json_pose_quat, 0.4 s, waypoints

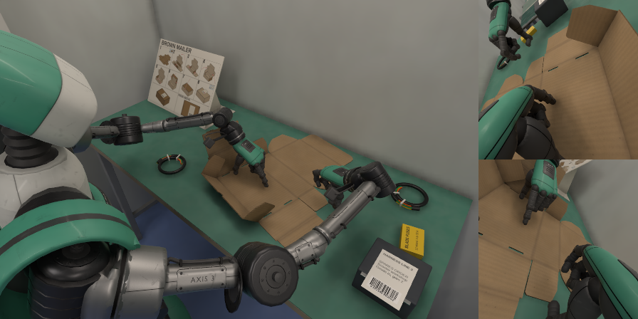R 664 -177 46, 5 17 -98, 21 96 18, 29, tips 16 16 107, 16 77 107, 6 44 74, -10 40 67, -21 39 60. L 560 39 13, 1 0 -100, -38 93 -1, 72, tips 15 13 122, 15 -104 124, 7 -44 74, -10 -41 66, -21 -39 59. Base. Camera 150 -533 668, 42 65 -63, 82 -57 -5
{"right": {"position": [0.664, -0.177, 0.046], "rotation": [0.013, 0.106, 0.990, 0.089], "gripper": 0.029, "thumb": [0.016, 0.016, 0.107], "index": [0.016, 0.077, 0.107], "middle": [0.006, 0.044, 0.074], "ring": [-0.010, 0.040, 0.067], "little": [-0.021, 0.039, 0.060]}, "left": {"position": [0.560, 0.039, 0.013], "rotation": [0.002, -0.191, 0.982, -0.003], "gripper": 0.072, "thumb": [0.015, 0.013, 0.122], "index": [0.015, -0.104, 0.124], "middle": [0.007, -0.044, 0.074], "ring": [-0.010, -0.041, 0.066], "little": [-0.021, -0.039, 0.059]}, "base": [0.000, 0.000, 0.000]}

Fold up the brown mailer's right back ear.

{"right": {"position": [0.666, -0.171, 0.015], "rotation": [0.045, 0.144, 0.987, 0.050], "gripper": 0.030, "index": [0.016, 0.078, 0.107]}, "left": {"position": [0.559, 0.041, 0.001], "rotation": [-0.002, -0.191, 0.982, 0.004], "gripper": 0.057, "thumb": [0.015, 0.007, 0.123], "index": [0.017, -0.090, 0.127], "ring": [-0.010, -0.041, 0.065]}}
